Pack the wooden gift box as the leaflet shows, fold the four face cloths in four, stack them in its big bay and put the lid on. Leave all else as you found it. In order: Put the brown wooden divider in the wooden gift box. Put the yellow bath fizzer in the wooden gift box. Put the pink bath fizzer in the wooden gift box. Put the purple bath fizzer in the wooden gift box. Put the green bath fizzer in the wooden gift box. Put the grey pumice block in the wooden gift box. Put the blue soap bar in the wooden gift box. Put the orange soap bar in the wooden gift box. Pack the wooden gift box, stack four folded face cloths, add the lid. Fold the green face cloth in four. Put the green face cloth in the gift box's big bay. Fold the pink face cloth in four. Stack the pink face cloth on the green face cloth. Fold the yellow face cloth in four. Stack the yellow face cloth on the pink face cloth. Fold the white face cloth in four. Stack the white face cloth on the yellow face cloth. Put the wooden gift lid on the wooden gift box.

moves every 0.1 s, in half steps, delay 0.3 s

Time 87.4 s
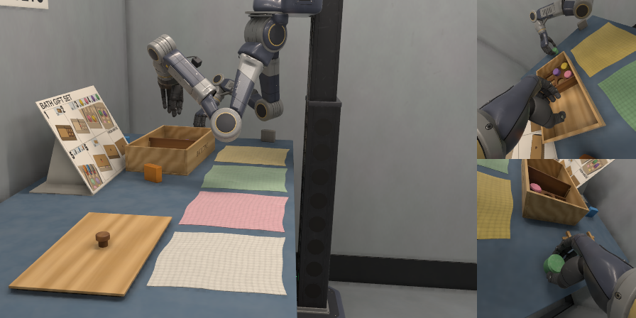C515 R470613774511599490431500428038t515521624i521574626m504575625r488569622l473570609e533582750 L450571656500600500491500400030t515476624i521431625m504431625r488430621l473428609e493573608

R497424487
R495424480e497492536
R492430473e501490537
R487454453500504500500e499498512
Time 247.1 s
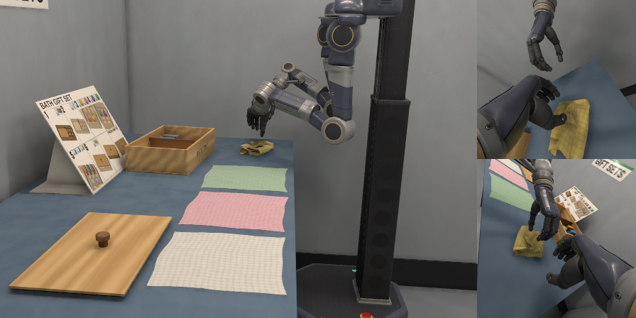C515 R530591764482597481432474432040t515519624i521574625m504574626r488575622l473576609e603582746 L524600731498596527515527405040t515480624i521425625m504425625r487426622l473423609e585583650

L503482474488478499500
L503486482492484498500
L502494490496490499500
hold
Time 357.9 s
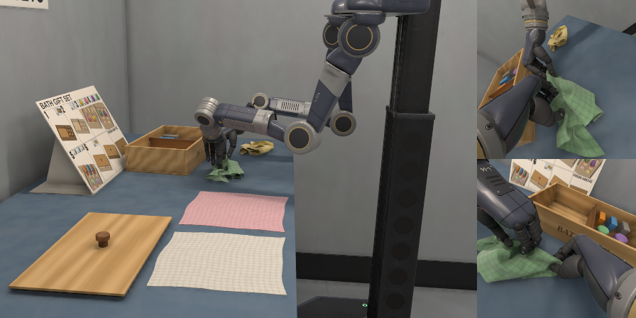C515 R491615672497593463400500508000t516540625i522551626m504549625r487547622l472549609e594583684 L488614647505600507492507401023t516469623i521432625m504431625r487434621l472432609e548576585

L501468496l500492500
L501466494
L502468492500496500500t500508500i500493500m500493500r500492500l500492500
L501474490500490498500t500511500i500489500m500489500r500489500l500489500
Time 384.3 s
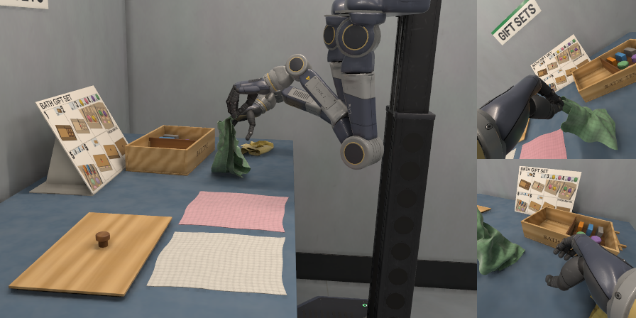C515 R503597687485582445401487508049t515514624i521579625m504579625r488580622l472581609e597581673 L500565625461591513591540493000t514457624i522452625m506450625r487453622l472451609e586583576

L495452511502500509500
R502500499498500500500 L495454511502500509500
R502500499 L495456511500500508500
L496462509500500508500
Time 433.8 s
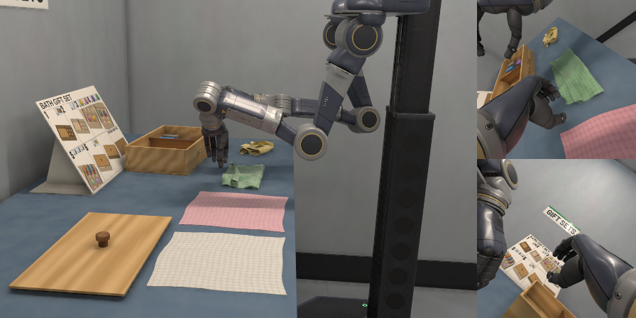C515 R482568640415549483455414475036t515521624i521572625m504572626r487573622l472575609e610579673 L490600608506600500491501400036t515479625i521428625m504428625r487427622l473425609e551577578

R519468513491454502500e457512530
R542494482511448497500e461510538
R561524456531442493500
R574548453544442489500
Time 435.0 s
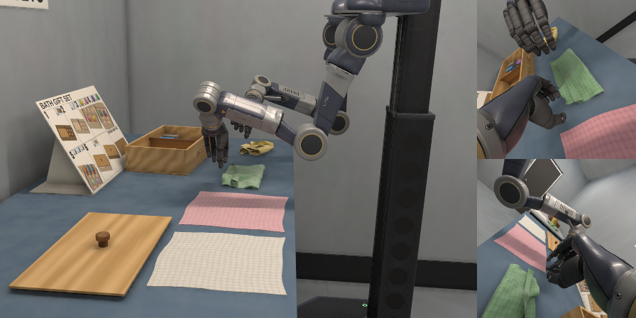C515 R510584633481587454488451414036t515521624i521572625m504572626r487573622l472575609e588583692 L490600609506600500491501400036t515479625i521428625m504428625r487427622l473425609e551577578

R522524543533496486500
R518516536525498490500
R511510528518498492500
R508506518512500495500
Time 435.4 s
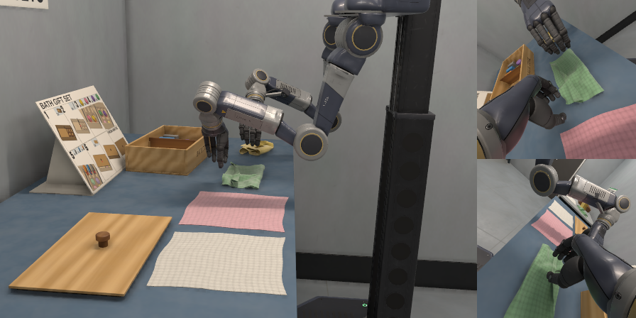C515 R518594646500599486491486401036t515521624i521572625m504572626r487573622l472575609e582581700 L490600609506600500491501400036t515479625i521428625m504428625r487427622l473425609e551578578

R504504507505500497500
hold
hold
hold
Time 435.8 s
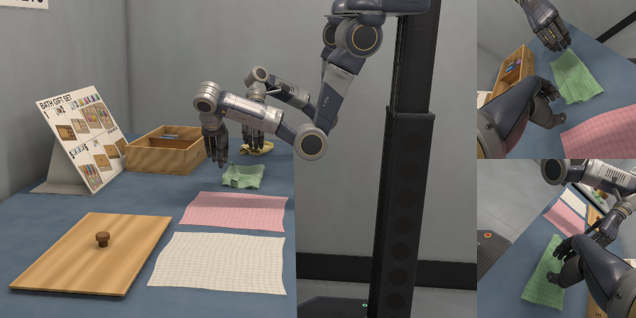C515 R520596652505600498491499400036t515521624i521572625m504572626r487573622l472575609e580581702 L490600609506600500491501400036t515479625i521428625m504428625r487427622l473425609e551578578

L511506505506500501500
L524510510514500502500
L536514513522500502500
L545518518527500501500
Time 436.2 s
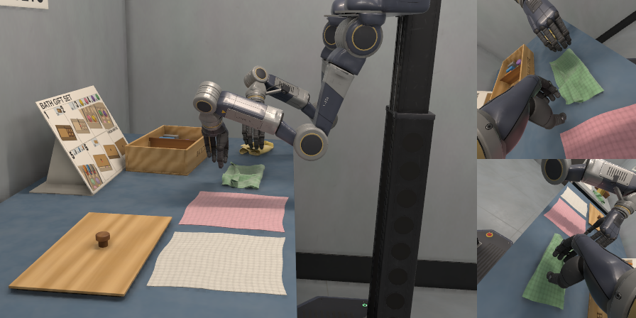C515 R520596652505600499491499400036t515521624i521572625m504572626r487573622l472575609e580581702 L491600609506600501491501400036t515479625i521428625m504428625r487427622l473425609e551578578

L549520519529500501500
L546522520531500502500
L541522517527498501500
L535524515522498502500
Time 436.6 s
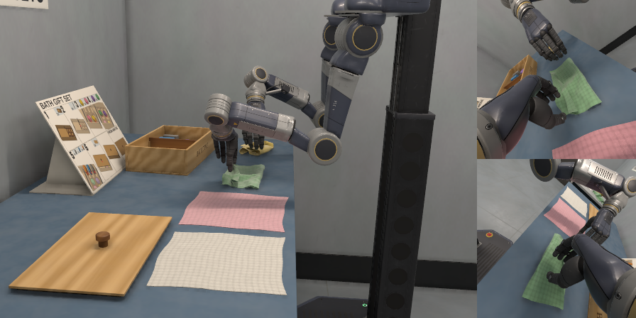C515 R520596652505600498491499400036t515521624i521572625m504572626r487573622l472575609e580581702 L499604613505598518491518402036t515479625i521428625m504428625r487427622l473425609e560581579

L522524510514500502500
L509526504
L504528501
L502528500
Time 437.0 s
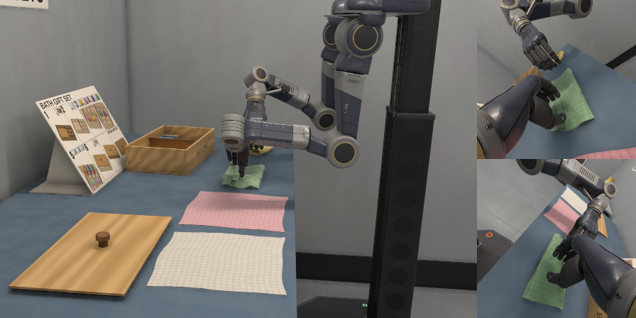C515 R521596652505600498491499400036t515521624i521572625m504572626r487573622l472575609e580581702 L507608617503593536492536407036t515479625i521428625m504428625r487427622l473425609e572583580

L498522501500500500500
L494516500
L487508501
L483504502
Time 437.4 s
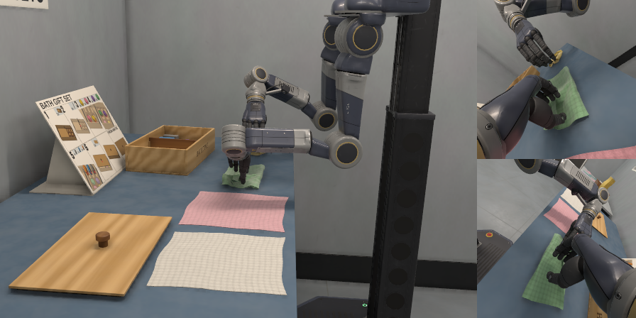C515 R521596652505600498491499400036t515521624i521572625m504572626r487573622l472575609e580581702 L507614618504593537492537407036t515479625i521428625m504428625r487427622l473425609e574583580

L481502503
L481500503
L481500503
L483500502
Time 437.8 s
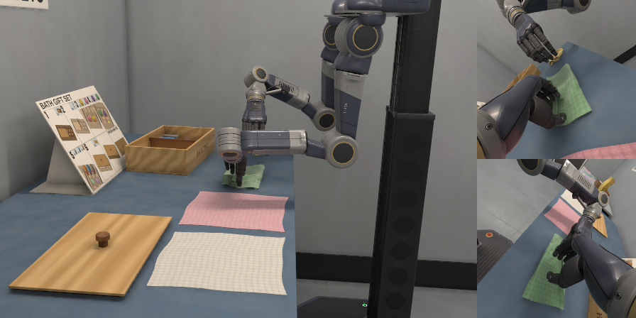C515 R521596652505600498491499400036t515521624i521572625m504572626r487573622l472575609e580581702 L504615618504593537492537408036t515479625i521428625m504428625r487427622l473425609e571583580

L483500502
L483500504
L481500503
L481500501
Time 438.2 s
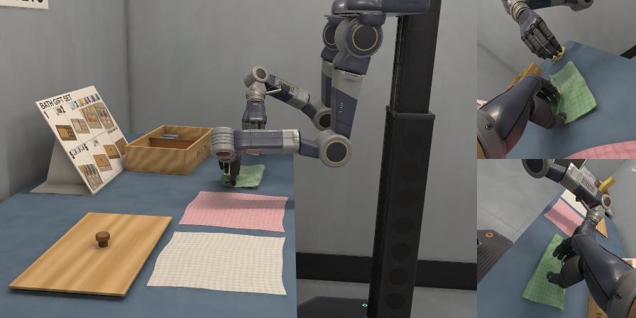C515 R521596652505600498491499400036t515521624i521572625m504572626r487573622l472575609e580581702 L499615619504593537492537408036t515479625i521428625m504428625r487427622l473425609e567582579

L481498501
L483498504
L483500504
L483498502
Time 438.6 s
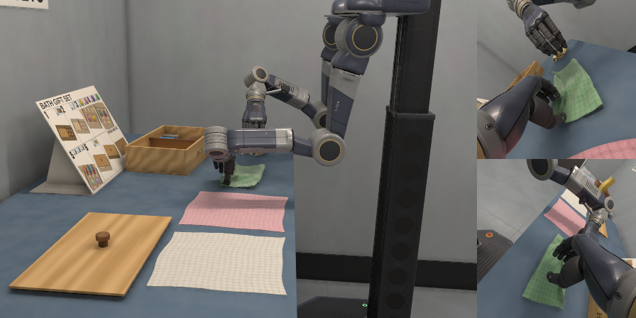C515 R520596652505600498491499400036t515521624i521572625m504572626r487573622l472575609e580581702 L495615619504593537492537408036t515479625i521428625m504428625r487427622l473425609e563581579

L484490504
L488484505
L492478506
L494474509
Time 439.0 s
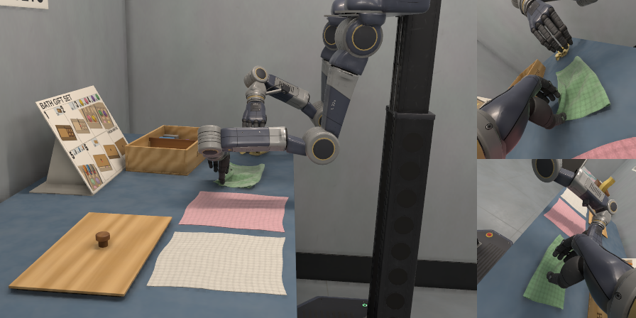C515 R520596652505600498491499400036t515521624i521572625m504572626r487573622l472575609e580581702 L491614620504593537492537407036t515479625i521428625m504428625r487427622l473425609e558580579

L496476516494500500500
L502482525486500498500
L507490537478500498500
L513494547471502499500
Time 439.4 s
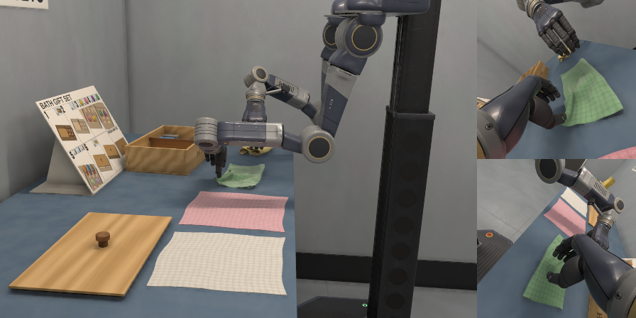C515 R520596652505600498491499400036t515521624i521572625m504572626r487573622l472575609e580581702 L489609622504593536492536407036t515479625i521428625m504428625r487427622l473425609e556579579

L516496552467502500500
L516498552467500500500
L512500540473500499500
L510498527482500499500
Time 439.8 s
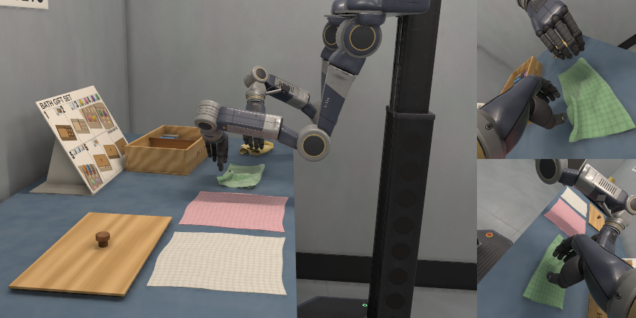C515 R520596652505600498491499400036t515521624i521572625m504572626r487573622l472575609e580581702 L490607630505598518491519402036t515479625i521428625m504428625r487427622l473425609e554579581

L507500514
hold
hold
hold
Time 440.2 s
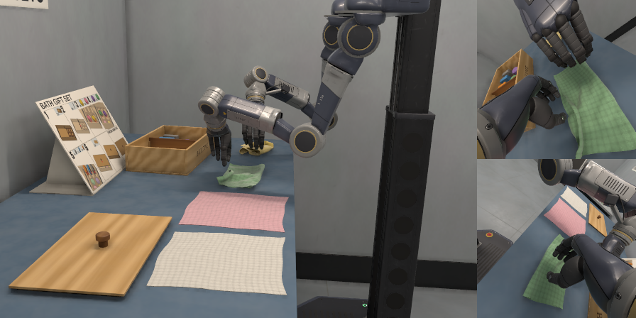C515 R520596652505600498491499400036t515521624i521572625m504572626r487573622l472575609e580581702 L492607637506600500491500400036t515479625i521428625m504428625r487427622l473425609e551577584

hold
R501506494 L502502500500502500500
R501512488 L503504503500504500500
R499518479 L505506505500506500500
R498522475 L505508505500506502500
R497524472 L507508506500506502500
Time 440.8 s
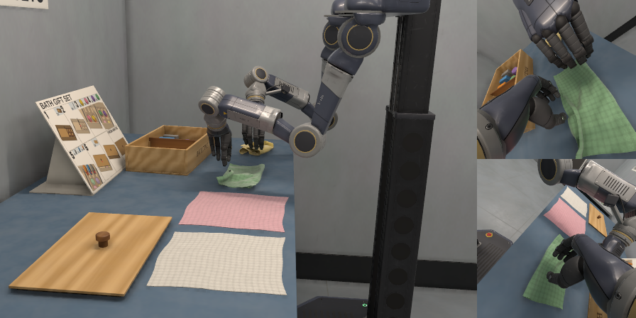C515 R520597652505600498491499400036t515521624i521572625m504572626r487573622l472575609e580581702 L492607637506600500491501400036t515479625i521428625m504428625r487427622l473425609e551577584

R497524472 L507508506500508500500
R498524475 L505508505500508500500
R498522475 L505508505500506500500
R499522479 L505510505500504500500
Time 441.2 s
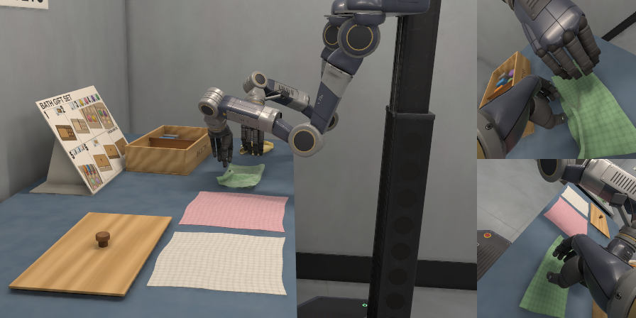C515 R520601647506600498491499400036t515521624i521572625m504572626r487573622l472575609e580581701 L493608639505600500486500401036t515479625i521428625m504428625r487427622l473425609e550577584

R500524484 L505510503500504500500
R501524490 L503510503
R502524492 L503510503
R502524492 L503512503
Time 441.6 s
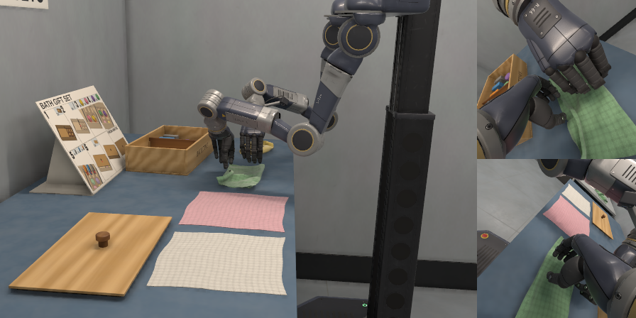C515 R519606641506600499491499400036t515521624i521572625m504572626r487573622l472575609e579581700 L494610640506600499481500402036t515479625i521428625m504428625r487427622l473425609e550577585

R501522494 L503514503
R501522496 L501516502
R500522498 L502518500
R502520500 L502520499
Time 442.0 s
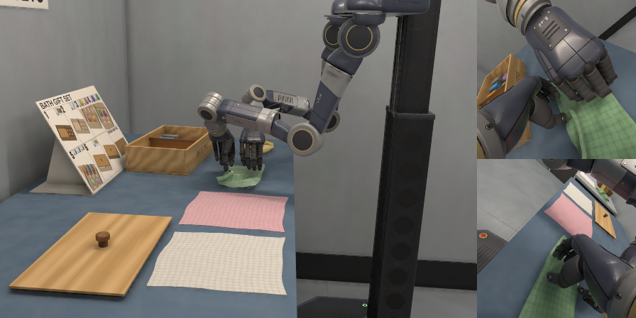C515 R519611639506600498491499400036t515521624i521572625m504572626r487573622l472575609e581581699 L494612640506600499480500402036t515479625i521428625m504428625r487427622l473425609e550577585

R502516500 L500518498
R502512500 L500514500
R502510500 L502512500
R502508500 L502508500
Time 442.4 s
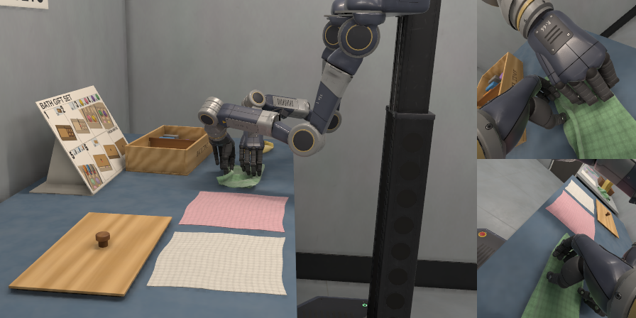C515 R519616639506600498491499400036t515521624i521572625m504572626r487573622l472575609e582582697 L494616641506600499480500402036t515479625i521428625m504428625r487427622l473425609e550577585

R502508499 L502506499
hold
hold
hold
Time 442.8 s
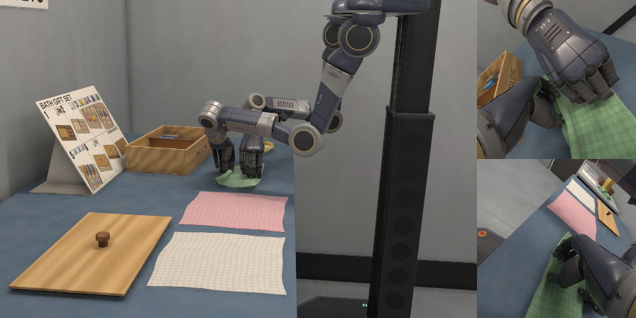C515 R519618639505600498491499400035t514522624i521572625m504572626r487573622l472575609e583582697 L494618641506600499480501402036t515479625i521428625m504428625r487427622l473425609e551577585

R502504500t502499500m499501500
hold
Lt500499500
Lm500500501
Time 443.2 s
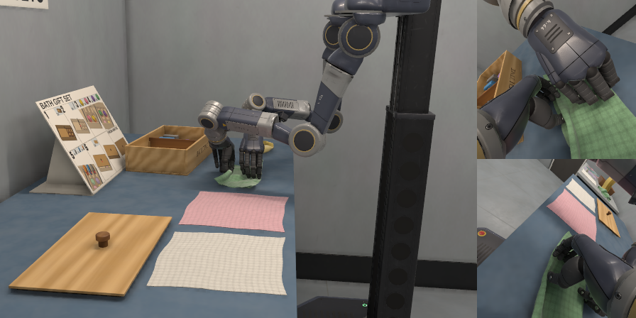C515 R519618639505600499491499400035t514522624i521572625m504572625r487573622l472575609e583582697 L494618641505600499480501402036t515479625i521428625m504428625r487427622l473425609e551577585

Rt502498501m500501500
Rt502503500i500496500m500496500r500495500l500496500 Lt500495499i500503500m500504500r500505500l500505500
Rt501504500r500494500 Lt500494500i500504500m500505500
Rt501504500i500495500m500495500r500494499l500495500 Li500505500m500505500r500505500l500505500
Rt500504500i500495500m500495500r500494499l500495500 Lt500496500i500505500m500501500r500505500l500505500
Ri500495500m500495500r500494500l500495500 Lt500495500i500505500r500505500l500505500
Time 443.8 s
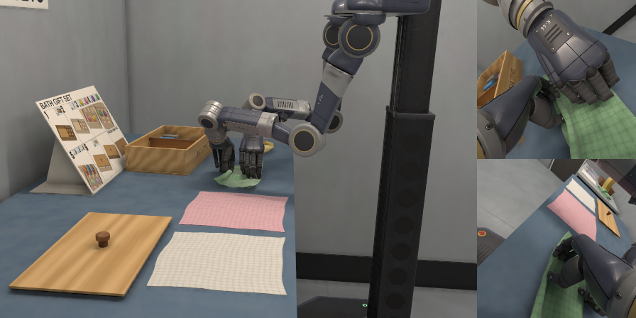C515 R519618639505600499491499400032t515523624i521570625m504571625r487570622l472573609e583582697 L494618641505600500480501402033t515477624i521429625m504428625r487429622l473428609e551577585

Rt500504500i500495500m500495500l500494500 Lt500495500i500505500r500506500l500505500
Rt500504500i500495500m500495500r500495500l500494500 Lt500495500i500506500r500506500l500505500
Rt500505500i500495500m500495500r500494500l501494500 Lt500494500i500506500r500506500l500504500
Rt500505500i500495500m500495500r500494500l501494500 Lt500493499i500506500r500506500l500504500
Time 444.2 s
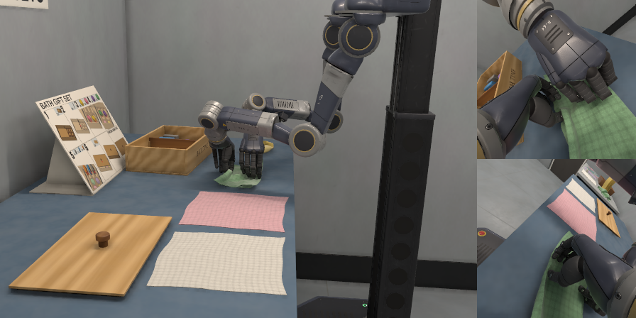C515 R519618639505600498491499400024t515526624i521565625m504566625r487564621l472568609e583582697 L494618641505600500480501402027t515474625i521433626m504429625r487435622l473433609e551577585

Rt500505500i500495500m500495500r500495500l500494500 Lt500492499i500506500r500506500l500504500
Rt500505500i500495500m500495500r500494500l500494500 L502508500t500497499i500507500r500506500l500504500
Rt500506500i500495500m501494500r500494500l500494500 Li500507499r500506500l500504500
Rt500506500i500494500m501494500r500494500l500494500 Li500507499r500506500l500505500
